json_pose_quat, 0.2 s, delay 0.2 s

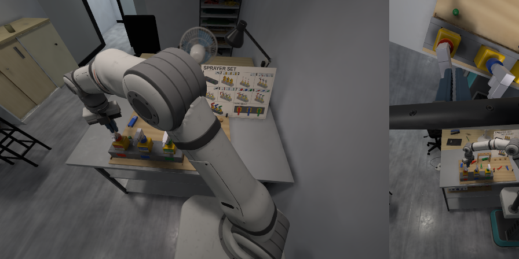R 352 529 1005, 1 1 -100, 48 -88 0, 5. Base. Camera -2 157 1489, 62 7 -78, 11 -99 0
{"arm": {"position": [0.352, 0.529, 1.005], "rotation": [0.003, -0.969, -0.245, -0.004], "gripper": 0.005}, "base": [0.000, 0.000, 0.000]}

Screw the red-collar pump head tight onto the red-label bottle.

{"arm": {"position": [0.369, 0.556, 1.007], "rotation": [0.003, -0.961, -0.277, -0.001], "gripper": 0.033}}
